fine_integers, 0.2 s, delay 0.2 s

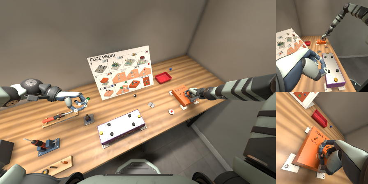R 551 -355 44, 0 -1 -100, 100 9 0, 4, tips 4 28 90, 24 50 91, 5 38 60, -8 35 54. L 356 242 232, -56 -51 -66, -66 75 -1, 0, tips 14 -34 90, 16 -42 92, 5 -37 56, -8 -35 50. Base. Head 0 52. Camera 130 0 646, 62 0 -78, 0 -100 0
55077,-35474,4447,21189,23141,-65,361,418,2751,9001,2450,4987,9148,497,3758,5991,-817,3452,5428,35617,24169,23182,8174,-21733,3889,0,1447,-3352,9047,1614,-4217,9195,549,-3730,5581,-828,-3474,4970,0,0,0,-5,8997

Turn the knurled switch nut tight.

55113,-35444,4452,21185,23145,-48,0,1114,3076,8843,1976,4713,8997,495,3758,5957,-815,3450,5361,35609,24160,23179,8168,-21728,3903,0,1534,-3681,8882,1677,-3905,9001,548,-3735,5578,-829,-3476,4960,-2,-11,3,-16,8993
